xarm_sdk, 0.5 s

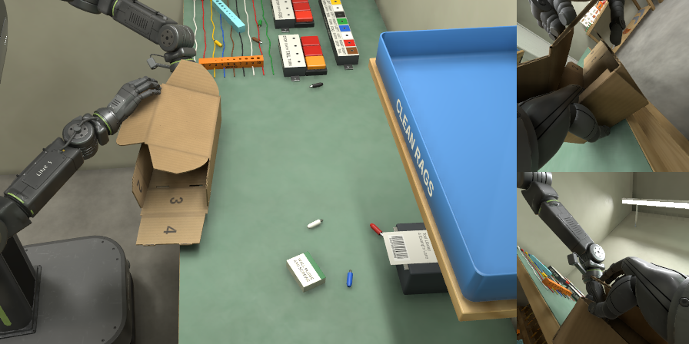R 393 29 962, 69 50 -52, 39 34 85, 42, tips 13 15 105, 17 68 105, 3 73 105, -11 71 102, -23 67 92. L 490 31 876, 17 -13 -98, 7 99 -12, 10, tips 6 -28 104, 16 -49 103, 3 -51 104, -11 -53 103, -22 -54 92. Base. Camera 455 -1079 1835, 13 68 -72, 98 -18 0
right.set_servo_cartesian([393.1, 29.2, 962.1, 121.3, 2.5, 127.3])
right.set_gripper_position(446)
right.move_thumb(12.9, 15.5, 104.6)
right.move_index(17.0, 68.0, 104.9)
right.move_middle(3.1, 72.8, 105.3)
right.move_ring(-11.1, 71.4, 101.9)
right.move_little(-23.2, 66.5, 91.9)
left.set_servo_cartesian([489.5, 30.5, 875.8, -172.9, 10.3, 177.3])
left.set_gripper_position(106)
left.move_thumb(5.8, -27.5, 103.7)
left.move_index(16.2, -49.1, 102.8)
left.move_middle(2.9, -51.3, 104.4)
left.move_ring(-11.0, -53.4, 102.6)
left.move_little(-22.2, -54.0, 92.4)
base.move(0.0, 0.0, 0.0)

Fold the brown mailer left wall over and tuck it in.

right.set_servo_cartesian([402.0, 33.8, 943.1, 123.0, 1.8, 127.5])
right.set_gripper_position(243)
right.move_thumb(12.8, 23.4, 103.6)
right.move_index(18.0, 61.3, 104.9)
right.move_middle(3.2, 62.7, 105.3)
right.move_ring(-10.7, 72.4, 102.3)
right.move_little(-23.3, 67.5, 91.5)
left.set_servo_cartesian([491.6, 30.2, 875.0, -173.5, 10.0, 177.2])
left.set_gripper_position(0)
left.move_thumb(19.3, -47.1, 96.9)
left.move_index(17.2, -46.1, 102.8)
left.move_middle(3.7, -46.7, 103.6)
left.move_ring(-10.3, -49.7, 101.7)
left.move_little(-25.2, -49.0, 91.4)
base.move(-0.1, 0.0, 0.0)
